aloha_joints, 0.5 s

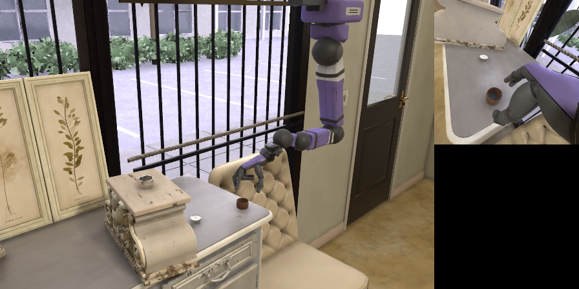R joints -2 -23 126 34 -55 21, 361 -73 68, 34 19 -92, 66 -75 9, 68, tips 15 6 122, 24 89 123, 6 89 123, -9 31 79, -18 32 70. Torso joints 538. Base. Camera 1373 820 703, -65 -68 -32, -72 69 0
[-0.041, -0.396, 2.204, 0.599, -0.955, 0.360, 0.73, 0.015, 0.006, 0.122, 0.024, 0.089, 0.123, 0.006, 0.089, 0.123, -0.009, 0.031, 0.079, -0.018, 0.032, 0.070, 0.538, 0.000, 0.000, 0.000]

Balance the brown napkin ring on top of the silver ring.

[0.015, -0.361, 2.122, 0.497, -0.922, 0.419, 0.65, 0.015, 0.010, 0.122, 0.024, 0.086, 0.123, 0.006, 0.085, 0.123, -0.009, 0.031, 0.078, -0.018, 0.033, 0.071, 0.538, 0.000, 0.000, 0.000]
